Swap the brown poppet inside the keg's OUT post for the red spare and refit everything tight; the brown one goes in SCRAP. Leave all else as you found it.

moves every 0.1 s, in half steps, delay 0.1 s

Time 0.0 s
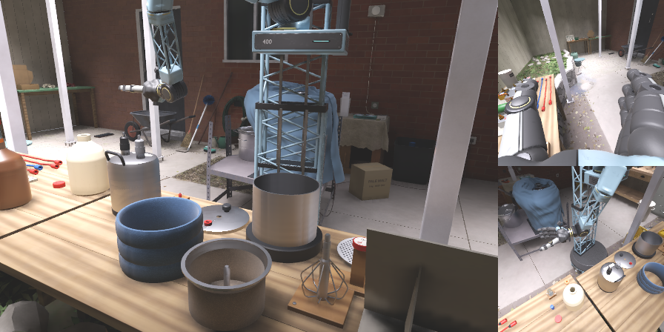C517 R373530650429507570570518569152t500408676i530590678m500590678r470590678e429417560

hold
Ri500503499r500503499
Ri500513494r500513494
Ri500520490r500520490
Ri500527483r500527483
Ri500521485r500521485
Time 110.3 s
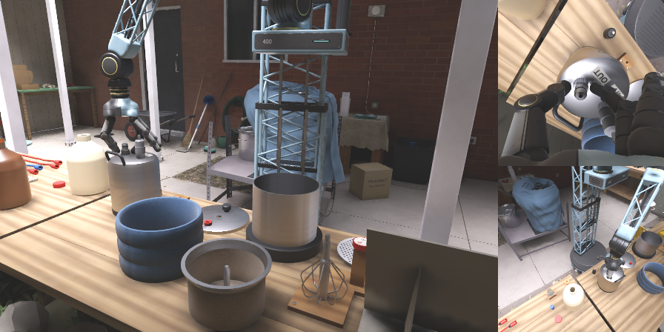C517 R392570533500600500598500521034t500470676i530617664m500527678r470616664e454404530

R502498501500456500500i500509492r500506495
R499500502500428500500
R498502504500404500500i500505496
R498500504500392500500i500505496r500501499
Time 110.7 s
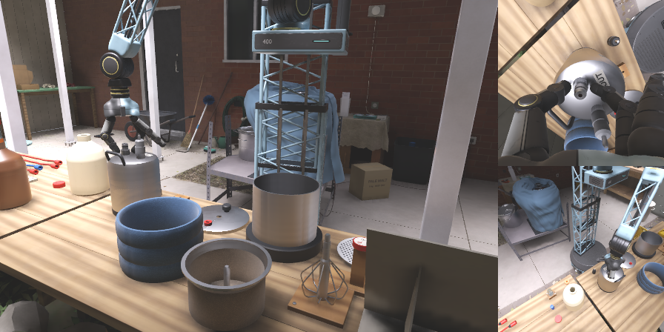C517 R392570533500600500587500549034t500470676i530621660m500527678r470623658e452402533

R501500503500388500500i500503497
R500500500501386498500
R500500500501384498500t500502500m500499501
R500500500499384497500t500505500m500496501
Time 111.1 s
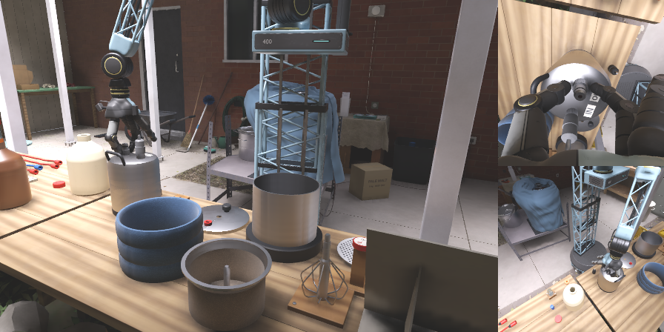C517 R392570534499600500525500597034t500470676i530622659m500527678r470624657e446399542

R499500502498392499500t500505500
R497500501498420499500i500503498m500496499e475496541
R500500500500452500500t500507498i500500499m500491497r500496504
R500500500500494500500t500510496i500496504m500485494r500493506
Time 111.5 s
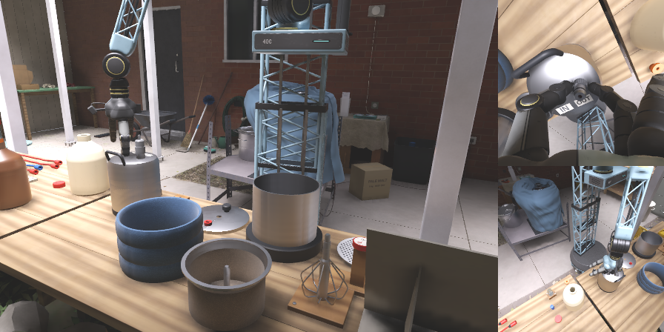C517 R392570534500600500453500588027t500473676i530622659m500524678r470624657e440397551

R502500501500532500500t500511496i500492506m500486495r500493506
R502500501500574500500t500511496i500492506m500486495r500492506
R502500501500602500500t500511497i500492506m500485495r500492506
R502500501500614500500i500492505r500492506e527510455
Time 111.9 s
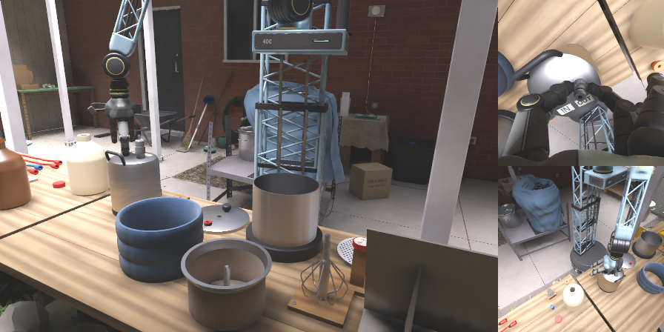C517 R392570534500600500479500598023t500475675i530614665m500521677r470615665e443398547

R502500501502616501500i500492505r500492505
R503500499502614501500i500492505r500492505e532514451
R503500499502614501500t500510497i500492505m500487496r500494504
R503500499500610500500t500509497i500492505m500488496r500493504
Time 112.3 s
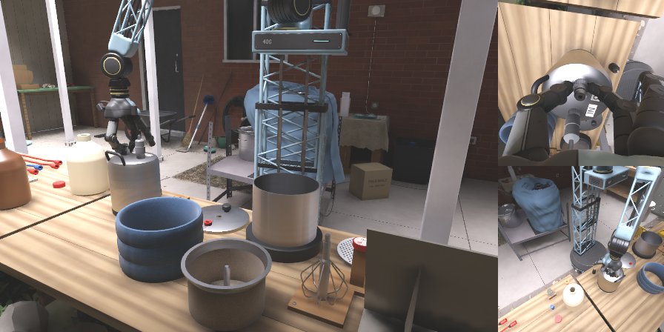C517 R392570534500600500549500587023t500475676i530606670m500521677r470607671e447400540

R501500498500604500500t500506498i500494503m500492497r500496502
R501500498502582501500t500502499i500501499m500497499r500500499
R501500498502554501500t500499500i500505497m500499500r500504497
R501500498500528500500m500500499
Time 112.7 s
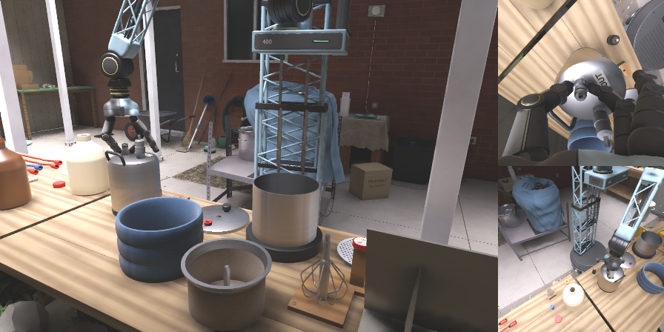C517 R392570534500600500595500532024t500475676i530599674m500522677r470601674e454403531

R501500498m500501500r500503499
Rt500499500
Rt500497500m500502500
Rt500496500m500504500
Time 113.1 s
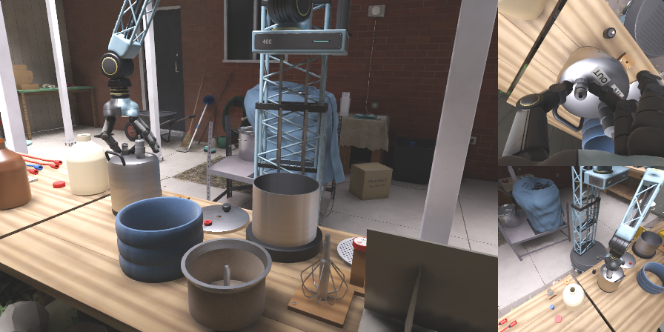C517 R392570533500600500598500520027t500473676i530604672m500523678r470606671e455404529

Rm500503500
R500500500500498500500t500499500i500510494r500508494
R500498500500486500500t500499500i500514491m500503500r500512491
R499498502500466500500i500515489r500513490
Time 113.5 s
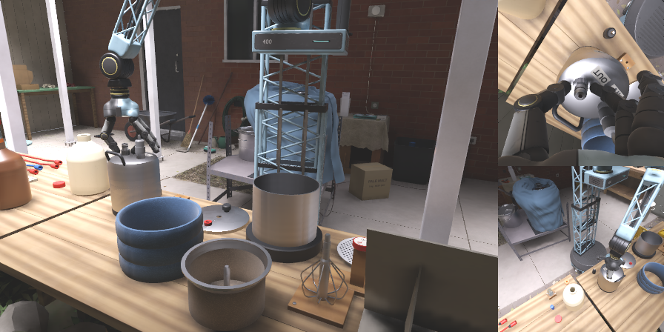C517 R392570533500600500598500521033t500470676i530606670m500526678r470607670e455404529

R498500504500436500500t500499500i500511491r500511491
R501500503500410500500i500507494r500508494
R499500502500396500500i500504496r500505496e467480548
R499500502500392500500r500502498
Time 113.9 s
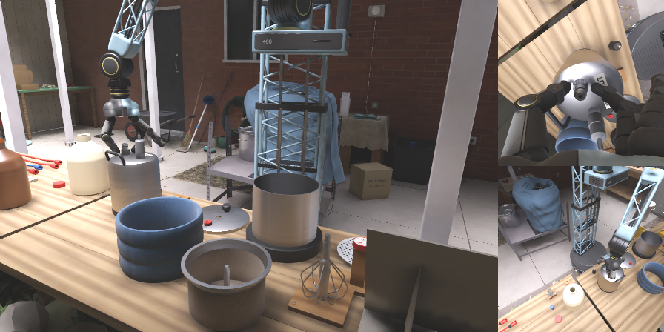C517 R392570534500600500581500559036t500469676i530622659m500529678r470622659e451402534

R499500502500390500500i500502499
R500500500501388498500t500501500
R500500500501388498500t500502500i500500501m500497500
R499500502498392499500t500507498i500496503m500490497r500503498
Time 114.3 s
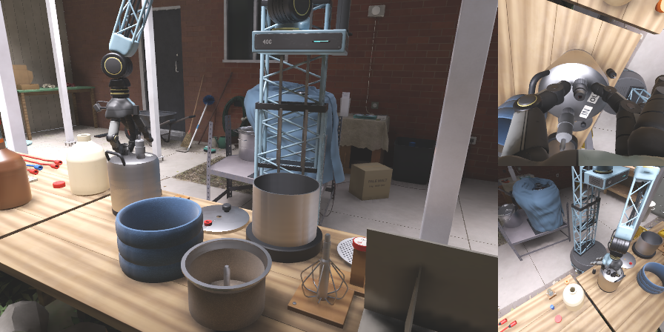C517 R392570534500600500514500599037t500469676i530626656m500529678r470619662e445399544

R499500502498414499500t500516495i500494505m500476492r500501500
R499500502500440500500t500527490i500493506m500463483r500497502
R500500500500468500500t500531486i500492506m500461479r500493506
R500498500500488500500i500492506r500492506
